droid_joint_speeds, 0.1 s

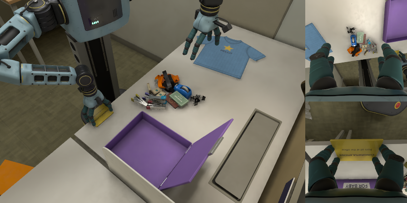R joints 84 68 -118 134 -124 65 154, 335 -218 771, 13 3 -99, -19 98 0, 100, tips 18 -57 131, 19 60 131, -19 51 134, -19 -52 134. L joints 128 22 -124 69 -51 89 -54, 547 154 1080, 0 0 -100, 0 -100 0, 112, tips 19 66 131, 19 -66 131, -19 -66 131, -19 66 131. Torso joints 652. Base. Camera 944 -410 1563, -49 41 -77, 64 77 0

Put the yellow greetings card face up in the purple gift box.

[0.06, -0.07, 0.10, -0.10, 0.18, 0.05, -0.09, 0.23, 0.000, -0.012, -0.004, 0.000, 0.014, -0.005, 0.000, 0.014, 0.000, 0.000, -0.028, -0.006, 0.01, 0.01, 0.00, 0.03, 0.00, 0.00, 0.01, 0.00, 0.000, 0.000, 0.000, 0.000, 0.000, 0.000, 0.000, 0.000, 0.000, 0.000, 0.000, 0.000, 0.000, 0.000, 0.000, 0.00]
